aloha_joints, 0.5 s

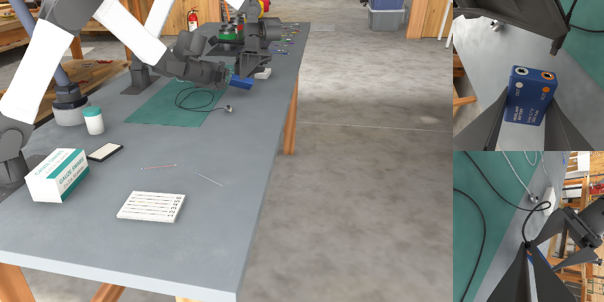R joints 55 39 101 -25 80 85, 350 232 59, 38 83 -42, 16 38 91, 7. L joints -14 31 96 54 46 14, 422 258 46, 15 -68 -72, -40 62 -67, 44. Camera 666 -791 403, -24 84 -49, 97 25 -5
[-0.237, 0.536, 1.672, 0.947, 0.799, 0.238, 0.59, 0.951, 0.684, 1.756, -0.434, 1.396, 1.478, 0.09]

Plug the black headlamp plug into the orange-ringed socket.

[-0.177, 0.534, 1.593, 1.028, 0.956, 0.248, 0.46, 0.947, 0.718, 1.470, 0.014, 1.392, 1.289, 0.00]
